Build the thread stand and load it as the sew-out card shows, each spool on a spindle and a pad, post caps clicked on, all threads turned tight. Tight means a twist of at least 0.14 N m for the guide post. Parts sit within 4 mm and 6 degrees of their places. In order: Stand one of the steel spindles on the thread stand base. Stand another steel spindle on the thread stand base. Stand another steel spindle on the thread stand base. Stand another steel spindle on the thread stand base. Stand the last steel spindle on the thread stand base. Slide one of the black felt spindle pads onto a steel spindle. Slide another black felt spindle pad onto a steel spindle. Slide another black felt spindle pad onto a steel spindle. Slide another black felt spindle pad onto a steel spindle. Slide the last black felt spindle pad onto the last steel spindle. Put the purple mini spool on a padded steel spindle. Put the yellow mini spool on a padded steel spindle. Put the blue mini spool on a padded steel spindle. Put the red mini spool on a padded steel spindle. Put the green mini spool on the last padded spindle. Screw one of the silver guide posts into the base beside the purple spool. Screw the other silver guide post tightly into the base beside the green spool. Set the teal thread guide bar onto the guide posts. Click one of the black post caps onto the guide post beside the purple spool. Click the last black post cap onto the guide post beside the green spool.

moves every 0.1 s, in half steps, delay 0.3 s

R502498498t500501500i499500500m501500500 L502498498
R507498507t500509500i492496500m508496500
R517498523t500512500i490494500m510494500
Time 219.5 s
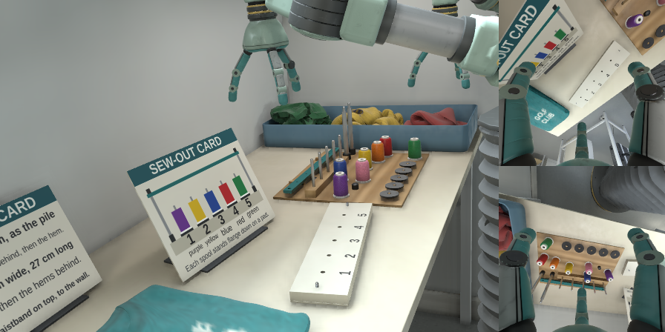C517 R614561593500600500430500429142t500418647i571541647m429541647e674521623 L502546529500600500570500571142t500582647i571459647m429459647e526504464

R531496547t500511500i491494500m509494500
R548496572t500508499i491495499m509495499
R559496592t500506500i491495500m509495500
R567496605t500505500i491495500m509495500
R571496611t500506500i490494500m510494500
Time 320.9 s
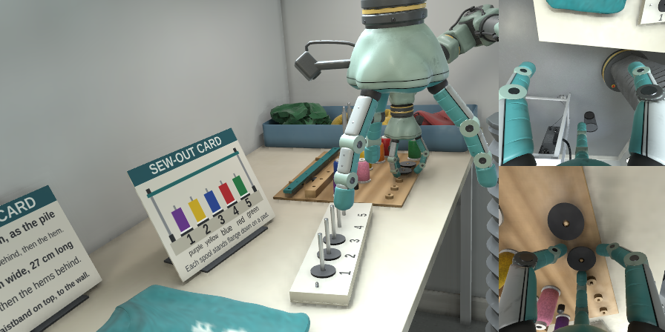C517 R589621602500600500527500404052t500466647i529517647m470517647e650533624 L531546384500600500487500599142t500582647i571459647m429459647e596504362

Rt500506500i495497500m505497500
Rt500506500m505497500
Rt500506500i495497500m505497500
R502498500t500501500i495497500m501499500
Rt500504498i496498498m505497498
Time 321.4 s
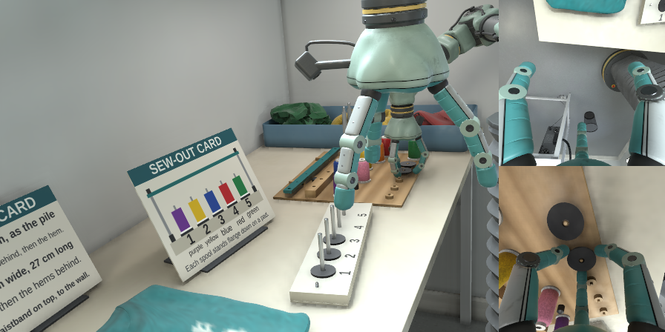C517 R589621602500600500526500404043t500470647i526515647m474515647e649533624 L531546384500600500487500599142t500582647i571459647m429459647e596504362

Rt500507497i492496496m509495496
Rt500506498i494497497m508496497
Rt500504499i495498499m506497498
Ri495498499
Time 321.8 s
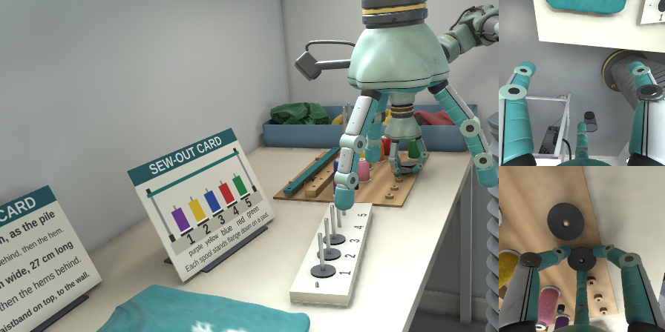C517 R589621602500600500526500404040t500472647i524514647m475514647e649533624 L531546384500600500487500599142t500582647i571459647m429459647e596504362

R502498498
hold
R500496498
R499482494i494497498m506496498
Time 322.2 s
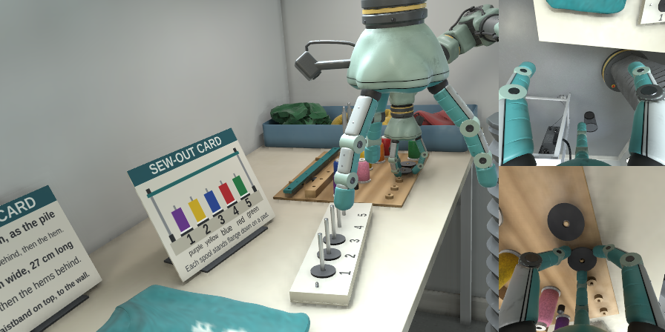C517 R589621602500600500526500404039t500472647i524514647m476514647e649533624 L531546384500600500487500599142t500582647i571459647m429459647e596504362

R492466485
R476454460
R458450431
R441452408t500505498
R433454395
R429454391i493497497m507496497
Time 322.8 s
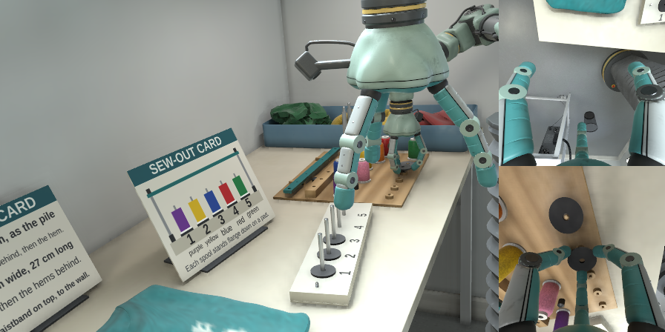C517 R587617600500600500526500404039t500472647i524513647m476514647e649532624 L531546384500600500487500599142t500582647i571459647m429459647e596504362

R429454391
R429454391
R429456391
R429456391t500506498m508495497
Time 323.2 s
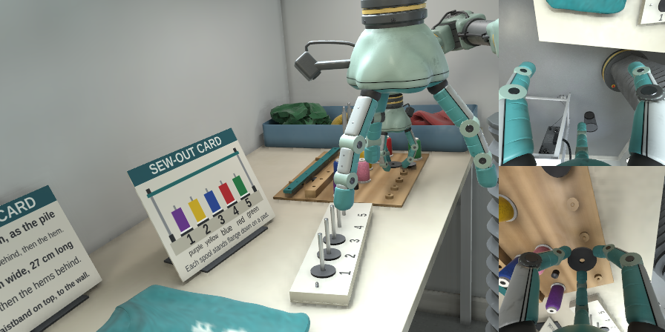C517 R576609584500600500526500404039t500473646i524513647m476514647e632535624 L531546384500600500487500599142t500582647i571459647m429459647e596504362

R429456391
R429454391e364494434
R429456391e371488427
R429454391e378484421
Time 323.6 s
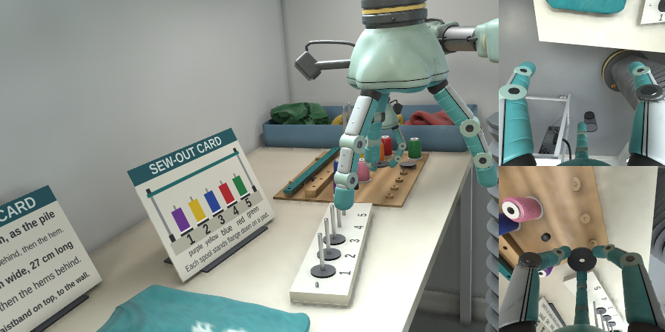C517 R564602565500600500526500404039t500473646i524513646m475514646e609537619 L531546384500600500487500599142t500582647i571459647m429459647e596504362

R429454391e386480410
R431454391
R431456393
R434458397
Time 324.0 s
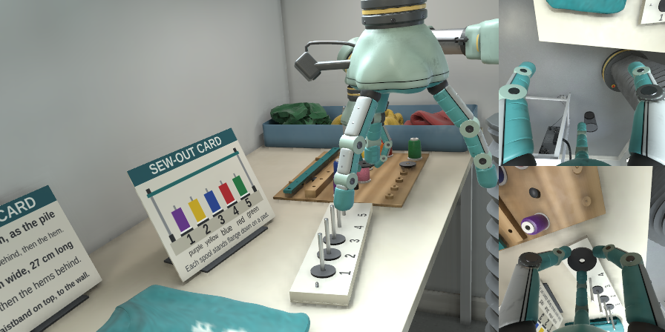C517 R551595547500600500526500404039t500473646i524513646m475514646e587536607 L531546384500600500487500599142t500582647i571459647m429459647e596504362

R439464404
R454478427
R471494451
R485502478
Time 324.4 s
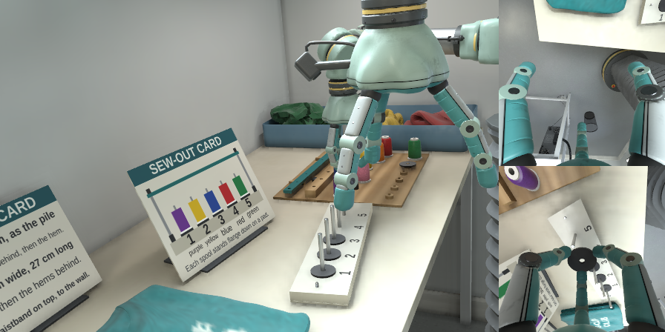C517 R539588528500600500526500404039t500473646i524513646m475514646e570532591 L531546383500600500487500599142t500582647i571459647m429459647e596504362

hold
R500500500
hold
Ri492498498
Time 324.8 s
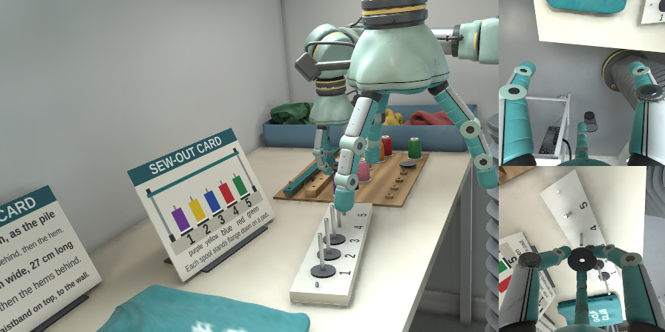C517 R532586518500600500527500404039t500473646i524513646m475514646e563530581 L531547383500600500487500599142t500582647i571459647m429459647e597504362

hold
hold
hold
R504498503
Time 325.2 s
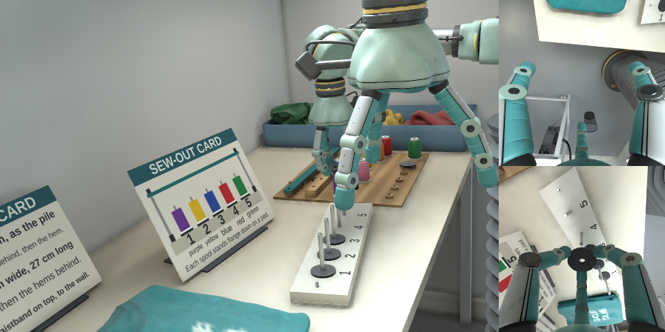C517 R532586518500600500526500404039t500473646i524514646m475514646e563531581 L531546383500600500487500599142t500582647i571459647m429459647e597504362

hold
R502498502
hold
hold
hold
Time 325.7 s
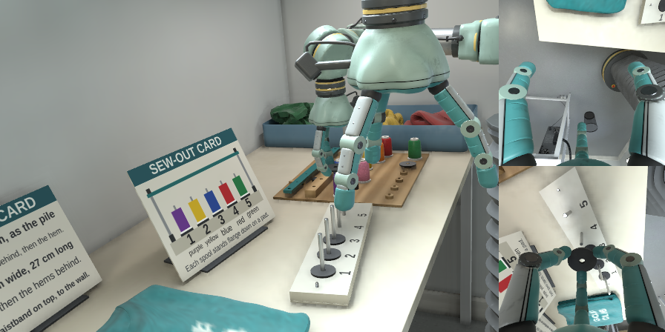C517 R532586518500600500527500404039t500473646i523514646m475514646e563531581 L531546383500600500487500599142t500582647i571459647m429459647e597504362

R504516503
R504534503
R504554503
R502558502
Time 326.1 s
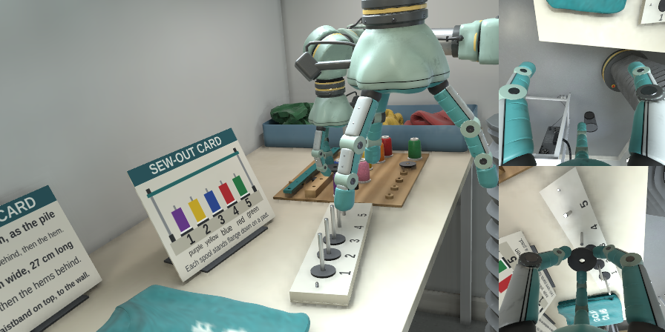C517 R532586518500600500526500404039t500473646i523514646m475514646e563531581 L531546383500600500487500599142t500582647i571459647m429459647e596504362

R502552502i493496498m508496498
R502540502
R502526502
R502520500
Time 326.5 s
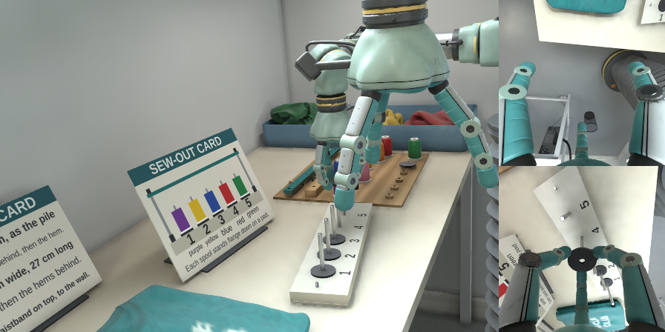C517 R532595518500600500527500404039t500473646i523514646m475514646e563535581 L531546383500600500487500599142t500582647i571459647m429459647e596504362

R502524500
R502532500
R502548500
R502558500
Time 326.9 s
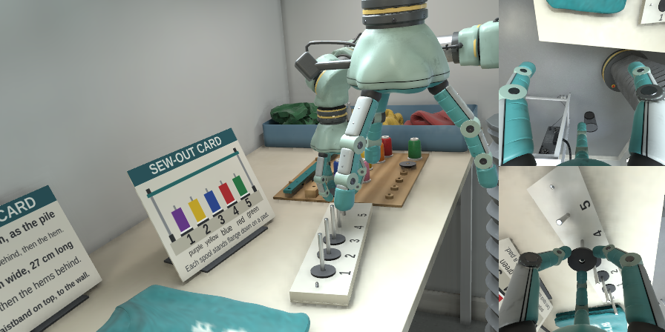C517 R532600518500600500526500404039t500473646i523514647m475514647e563539582 L531546383500600500487500599142t500582647i571459647m429459647e596504362

R504564501
R504558501
R502544500
R502530500
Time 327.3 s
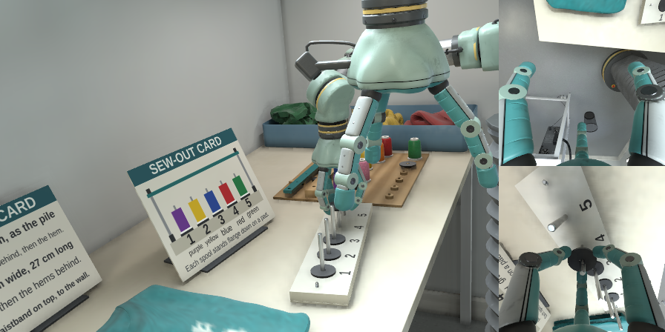C517 R532609518500600500526500404039t500473646i523514647m475514647e564544581 L531546383500600500487500599142t500582647i571459647m429459647e597504362

R502514500
hold
hold
R502496500t500503499i495498498m507497498
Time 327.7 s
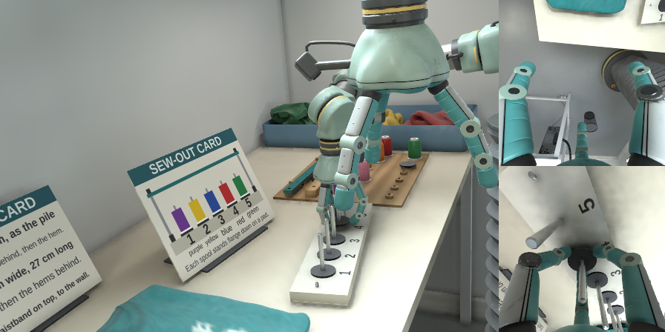C517 R532616518500600500527500404039t500473646i523514647m475514647e564549581 L531546383500600500487500599142t500582647i571459647m429459647e597504362

R502492500t500501499i498499499m502499499
R502478500t500499500i501500500m499500500
R502458500t500498500i502501500m498501500
R502428502t500497500i503502500m497502500
R503404505t500496500i504502500m496502500
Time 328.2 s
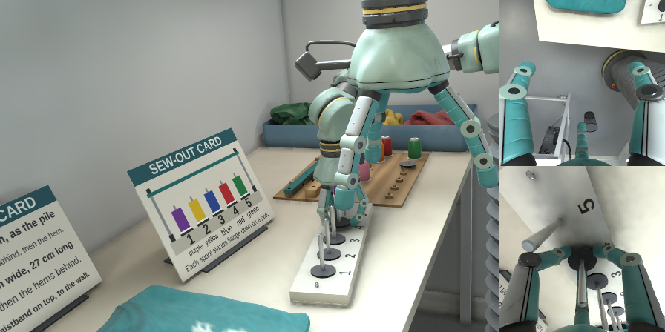C517 R532617518500600500526500404040t500472646i524514647m475514647e564549581 L531546383500600500487500599142t500582647i571459647m429459647e597504362

R512392516t500496500i504502500
R523398534500502500500
R543432563i501501500
R560468588500504498500
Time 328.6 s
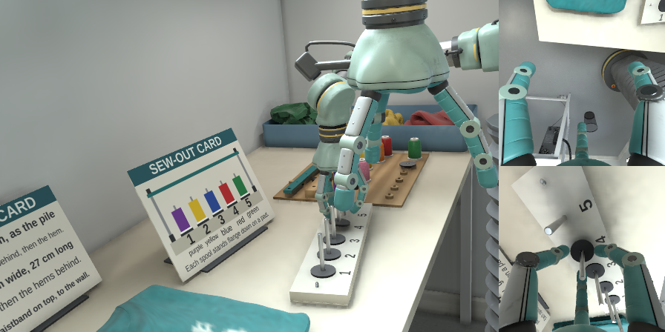C517 R532607518500600500526500404047t500469646i527515647m472516647e564544582 L531546383500600500487500599142t500582647i571459647m429459647e597504362

R571496605500504498500m500500499
R575510612500506500500
R575514612500506500500
R573516610500506500500
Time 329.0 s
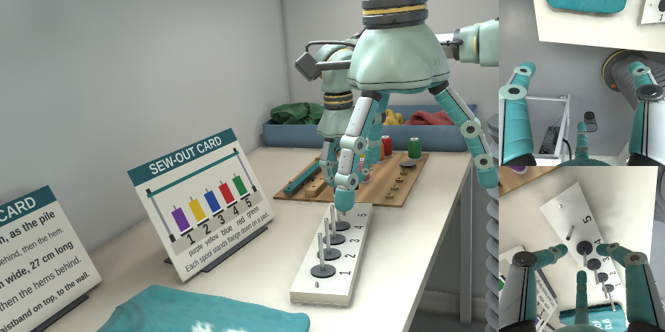C517 R538594527500600500525500403051t500467646i529517647m470517647e570536590 L531546383500600500487500599142t500582647i571459647m429459647e597504362

R573514610500506500500
R575516610500506498500
R575516610500506498500
R575516610502508498500
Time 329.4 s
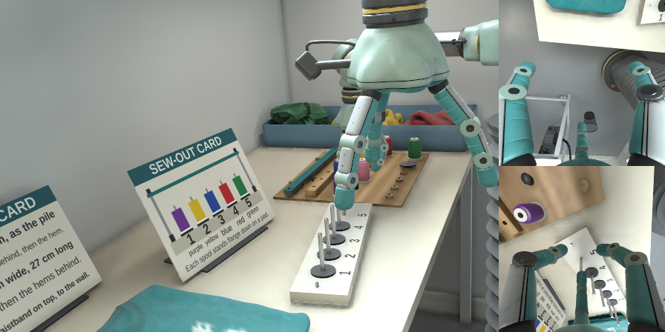C517 R548596544499600500522500403051t500467646i529517647m470517646e587537607 L531546384500600500487500599142t500582647i571459647m429459647e596504362

R575514610502508500500
R575514608
R573514608500506500500
R573516608500506500500
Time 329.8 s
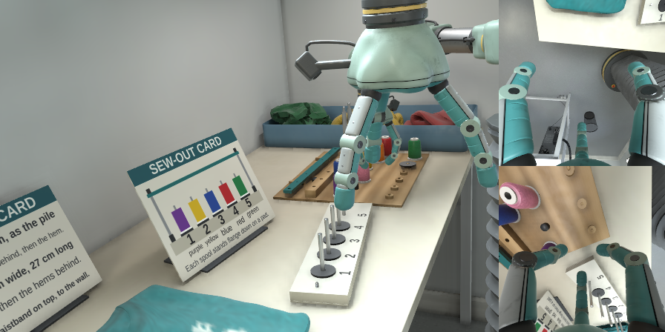C517 R562599565500600499518500402051t500467646i529517647m470517646e609537619 L531546384500600500487500599142t500582647i571459647m429459647e596504362

R573516610500508500500e624488510
R575516610e621490502
R575514610500506500500e614494495
R573516608500506500500
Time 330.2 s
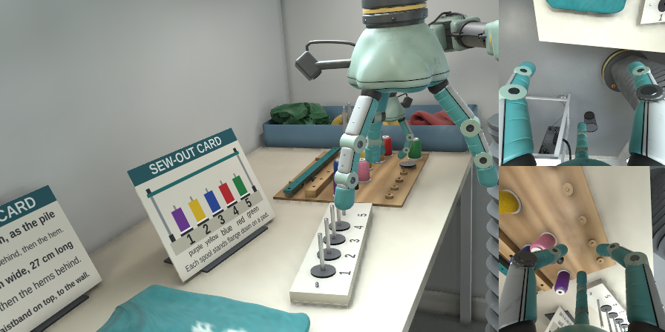C517 R574602584500600500515500401051t500467646i529517647m470517646e632535624 L531546384500600500487500599142t500582647i571459647m429459647e596504362

R570522601
R562528588502504500500
R545534563
R527532536
